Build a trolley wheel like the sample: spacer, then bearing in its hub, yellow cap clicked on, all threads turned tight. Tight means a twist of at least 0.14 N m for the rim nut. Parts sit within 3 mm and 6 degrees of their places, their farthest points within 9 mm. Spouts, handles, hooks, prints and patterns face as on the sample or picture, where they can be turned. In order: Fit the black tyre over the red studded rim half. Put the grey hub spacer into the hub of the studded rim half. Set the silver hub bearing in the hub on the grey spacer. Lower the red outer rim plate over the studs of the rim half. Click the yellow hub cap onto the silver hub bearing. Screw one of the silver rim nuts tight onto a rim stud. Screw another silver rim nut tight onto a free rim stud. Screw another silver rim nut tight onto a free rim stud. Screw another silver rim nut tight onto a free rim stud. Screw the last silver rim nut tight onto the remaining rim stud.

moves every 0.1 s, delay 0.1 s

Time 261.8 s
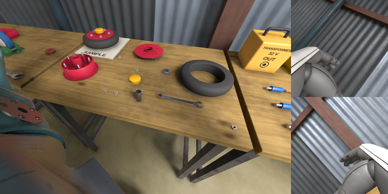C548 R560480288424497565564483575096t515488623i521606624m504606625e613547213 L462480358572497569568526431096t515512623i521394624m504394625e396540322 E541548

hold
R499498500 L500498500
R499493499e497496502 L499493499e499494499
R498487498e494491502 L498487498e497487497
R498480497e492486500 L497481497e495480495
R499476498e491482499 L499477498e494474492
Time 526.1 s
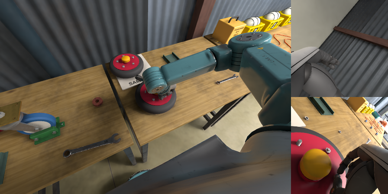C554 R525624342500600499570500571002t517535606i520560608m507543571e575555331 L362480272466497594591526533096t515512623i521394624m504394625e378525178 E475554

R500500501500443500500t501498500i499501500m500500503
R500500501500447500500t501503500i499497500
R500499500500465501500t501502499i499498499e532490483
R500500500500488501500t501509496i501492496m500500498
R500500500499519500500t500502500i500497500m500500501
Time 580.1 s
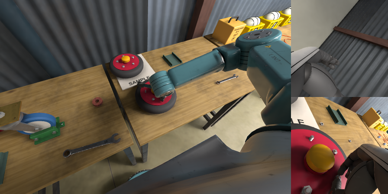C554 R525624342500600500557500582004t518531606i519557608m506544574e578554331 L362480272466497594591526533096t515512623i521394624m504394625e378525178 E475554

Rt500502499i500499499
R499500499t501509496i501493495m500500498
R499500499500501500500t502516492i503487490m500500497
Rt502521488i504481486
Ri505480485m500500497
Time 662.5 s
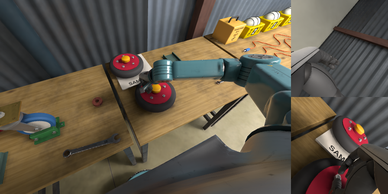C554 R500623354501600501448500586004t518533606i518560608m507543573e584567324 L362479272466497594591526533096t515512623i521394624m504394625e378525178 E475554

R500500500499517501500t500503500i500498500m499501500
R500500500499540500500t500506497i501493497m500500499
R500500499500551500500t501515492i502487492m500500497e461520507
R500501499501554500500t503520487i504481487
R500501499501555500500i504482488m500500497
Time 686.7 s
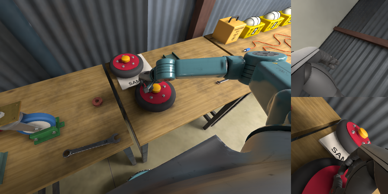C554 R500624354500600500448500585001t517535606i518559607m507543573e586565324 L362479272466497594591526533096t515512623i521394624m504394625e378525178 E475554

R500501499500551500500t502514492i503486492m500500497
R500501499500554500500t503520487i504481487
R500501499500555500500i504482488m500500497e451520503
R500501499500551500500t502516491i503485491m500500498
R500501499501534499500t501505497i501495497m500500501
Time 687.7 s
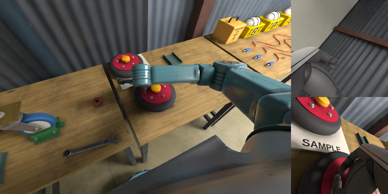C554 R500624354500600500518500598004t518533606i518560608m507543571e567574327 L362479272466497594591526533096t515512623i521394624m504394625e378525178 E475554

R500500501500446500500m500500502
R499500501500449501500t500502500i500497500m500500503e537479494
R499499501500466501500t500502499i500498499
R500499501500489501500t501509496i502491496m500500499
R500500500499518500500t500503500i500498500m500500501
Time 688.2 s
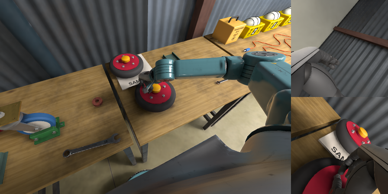C554 R500624354500600501445500583003t518534606i518560607m507543574e585565325 L362479272466497594591526533096t515512623i521394624m504394625e378525178 E475554

R501500499499540500500t500506497i501493497m500500499
R500500499500551500500t502514492i503486492m500500497e462519507
R500501499501554500500t503520487i504481487
R500501499501554500500m500500497
R500500499500551500500t502516491i503485491m500500498e454517499
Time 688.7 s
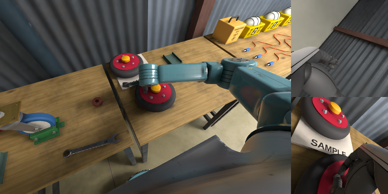C554 R500624354500600500516500599001t518535606i518559607m507543570e572572327 L362479272466497594591526533096t515512623i521394624m504394625e378525178 E475554

R500501499500534499500t501506497i501495497m500500501
R500501500500512499500t499499500i499500500
R500501501500483500500t499498500i499502500
R500501501500461500500t499497500i499502500
R500500501500449500500t500498500e546480501
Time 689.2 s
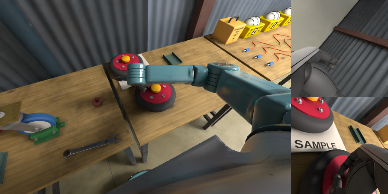C554 R500624354500600500536500593002t518534606i518559608m507543571e563576326 L362480272466497594591526533096t515512623i521394624m504394625e378525178 E475554

R500500501500446501500i500502500m500500502
R500500501500446501500
R499499501500450501500t500499500m500500502
R499498501500468501500m499500502
R500499501500487501500
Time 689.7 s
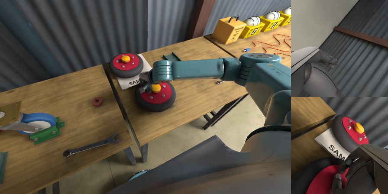C554 R500624354500600500450500586005t518532606i518562608m507543573e584566325 L362479272466497594591526533096t515512623i521394624m504394625e378525178 E475554

R500500500
hold
R500500500
R500500500500500500500t500504500i500496500
Rt501505498i501495498m500500499
Rt500501500i500498500m500501500
R500500501500501500500t500501499i500498499
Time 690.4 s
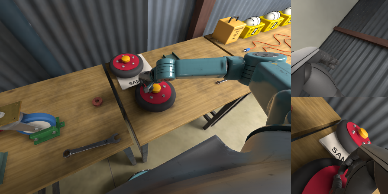C554 R500624354500600500445500584002t518534606i518559607m506543574e586565324 L362479272466497594591526533096t515512623i521394624m504394625e378525178 E475554

R500500500500512500500t501509495i502490495m500500498e492502503
R500501500500532500500t502518490i503483489m500500497
R500500499500547500500t503520488i504481488
R499500499500552500500t502521487m500500497e457520506
R499501499500553500500t502520488m500500497
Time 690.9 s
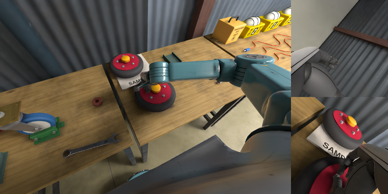C554 R500624354500600500480500598001t518535606i520558607m506544571e579569326 L362479272466497594591526533096t515512623i521394624m504394625e378525178 E475554

R499501499500554499500t502519489i503483489m500500497
R500501499500543499500t502510495i502491495m500500499
R500501499500523499500t501500500i500500499m500500502e478506499
R499501500500497500500t500499500i499501500
R499501501500470500500t500498500i499502500
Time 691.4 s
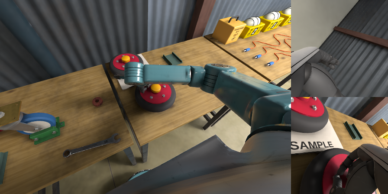C554 R501624354500600500553500585001t518535606i519558608m506544569e560577326 L362479272466497594591526533096t515512623i521394624m504394625e378525178 E475554

R500501502500453500500t500497500i500503500
R501500501500447500500i500503500m500500501e548479499
R500499501500446501500m500500502
R499500500500446501500
R499499501500458501500m500500502
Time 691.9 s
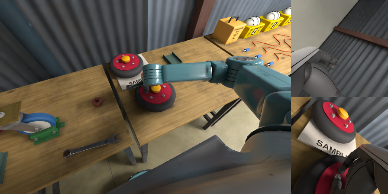C554 R500624354501600500482500598006t518532606i518562608m506544571e578569326 L362479272466497594591526533096t515512623i521394624m504394625e378525178 E475554

R500499501500478501500m500500502
hold
hold
R500500500m500500501
Rt500503500i500497500
Rt500505500i500495500
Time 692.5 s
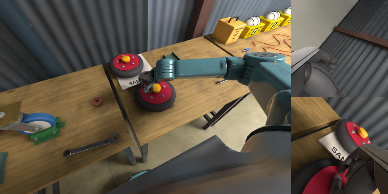C554 R500624354500600500446500584006t518532606i518562608m506543574e586565324 L362479272466497594591526533096t515512623i521394624m504394625e378525178 E475554

Ri500495500
Rt500499500i501495500
R500500500500501500500i500499500
Rt501506495i502492495m500500499
Rt502515491i503486490m500500497
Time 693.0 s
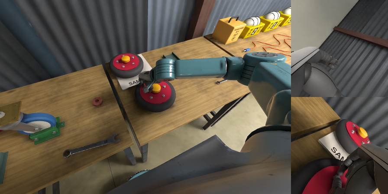C554 R500624354500600500447500585002t518534607i519558609m506543574e586565324 L362479272466497594591526533096t515512623i521394624m504394625e378525178 E475554

Rt503521487i505480485
R499500499500501500500i504480485m500500497
Rt503522487i505479485m500500497
Rt503522486m500500497
Rm500500497
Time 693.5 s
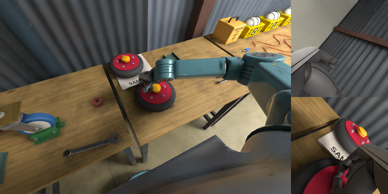C554 R500624354500600500448500585001t518534606i518558608m506543570e585566324 L362479272466497594591526533096t515512623i521394624m504394625e378525178 E475554

R500501500m500500497
R500501500500501500500
Rm500500497
hold
hold
R500501500500501500500m500501498
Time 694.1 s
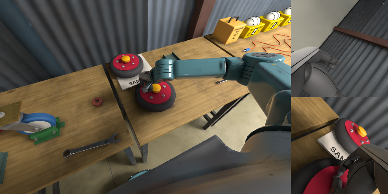C554 R500624354500600500449500586001t518535606i518558609m506543565e585566324 L362479272466497594591526533096t515512623i521394624m504394625e378525178 E475554

hold
hold
R500501500500514500500e490503503
R500501499500529500500
R500501499500536500500
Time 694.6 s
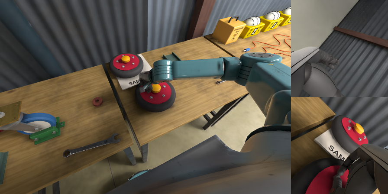C554 R500624354500600500460500592002t517535606i518558609m506544563e584566325 L362479272466497594591526533096t515512623i521394624m504394625e378525178 E475554

R501501499500537500500
R501501499500537499500e468513504
R501501499500537499500
R501501499500537500500
R501501499500535500500
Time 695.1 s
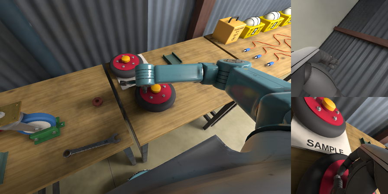C554 R500624354500600500523500597002t516535607i518558609m506544563e569573327 L362480272466497594591526533096t515512623i521394624m504394625e378525178 E475554

R501501499500523499500
hold
hold
hold
Rt504512494i502488493
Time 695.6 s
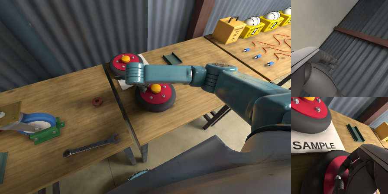C554 R500624354500600500547500588002t513534607i519558609m506544563e561577326 L362479272466497594591526533096t515512623i521394624m504394625e378525178 E475554

R501502499500500500500t499500500i500499500
R500501500500499500500t500499500i500501500
Rt500498500i500502500
R501500500500499500500t500497500i500503500
R501500500500498500500t501496500i500505500m500500502
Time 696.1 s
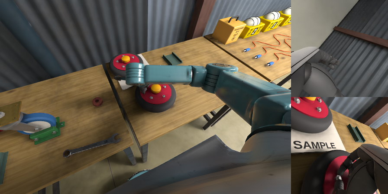C554 R500624354500600500546500589004t513533607i518559609m506544563e561577326 L362479272466497594591526533096t515512623i521394624m504394625e378525178 E475554

R500500500t502496500i499505499m500499506
Rt503498500m500498507
Rt503499500m500499507
Rt503500500m500500505
Rm500501504
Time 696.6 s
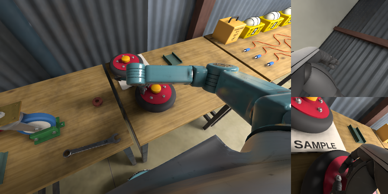C554 R500624354500600500545500589009t516529607i517565608m506543571e562576326 L362479272466497594591526533096t515512623i521394624m504394625e378525178 E475554

R500500500500497500500t501502499i500498499
R500500500500491500500t501507497i501493497m500500499e509494502
R501500500501486500500t500503499i500497499m500500501
R501499500500484500500t501508497i501492497m500500498
R500500500500483500500t500499500i500499500m500500501
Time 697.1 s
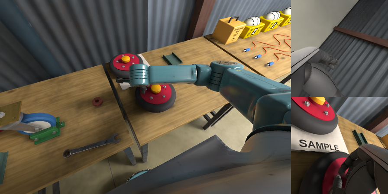C554 R500624354500600500532500595003t518534605i518561607m506543573e565575327 L362480272466497594591526533096t515512623i521394624m504394625e378525178 E475554

R500500500500483500500t500498501i500502501
R500500500500487500500t500499502i500498502m500500502
R500500501500492500500t500502502
Rt500504501
Rt500499500i500499500
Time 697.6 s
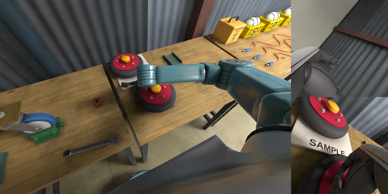C554 R500624354500600500510500600002t518534607i518558608m506543574e571573327 L362480272466497594591526533096t515512623i521394624m504394625e378525178 E475554

Rt501508495i502493495m500500499
Rt502516490i503485490m500500497
R500500500500501500500t503523485i504481486
Rm500500497
Ri504480486m500500497
R500500500500501500500m500500497
Rm500500497
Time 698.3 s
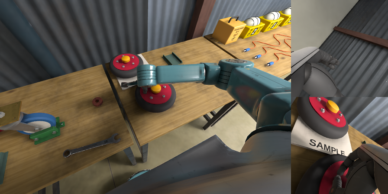C554 R500624354500600500511500599001t518534607i519557608m506543570e571573327 L362480272466497594591526533096t515512623i521394624m504394625e378525178 E475554

Rm500500497
hold
R500501500500501500500m500500497
hold
hold
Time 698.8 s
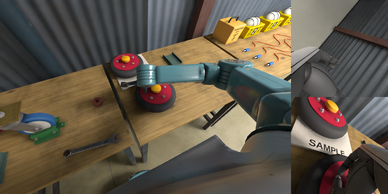C554 R500624354500600500512500599001t517534607i518557608m507543566e571573327 L362480272466497594591526533096t515512623i521394624m504394625e378525178 E475554

Rm500501498
R501501500500501500500
hold
hold
R501501500500511500500
R501501500500521500500e481506501
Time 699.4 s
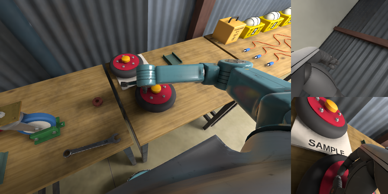C554 R500624354500600500514500599002t517534607i518557608m506544563e570573327 L362480272466497594591526533096t515512623i521394624m504394625e378525178 E475554

R501501499500526500500
R501501499500525500500
R501501499500517500500
hold
Rt508523484m500501499
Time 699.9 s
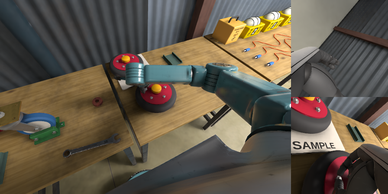C554 R500624354500600500548500588002t513534607i518558608m506544563e561576326 L362479272466497594591526533096t515512623i521394624m504394625e378525178 E475554

R501501499500501500500
hold
Rt505513493i502489494
R502501499500499500500t500499500i500499500m500499501
Ri500501500
R502501499500499500500t500498500i500502500
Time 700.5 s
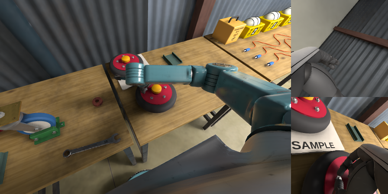C554 R501624354500600500548500588002t513534607i519557609m506545563e561576326 L362479272466497594591526533096t515512623i521394624m504394625e378525178 E475554

R501500499500498500500t500497500i500503500
Rt500497500i500503500
R499500500500499500500t502496500i499505500m500499505
Rt503498499i499504499m500500506
Rm500501507
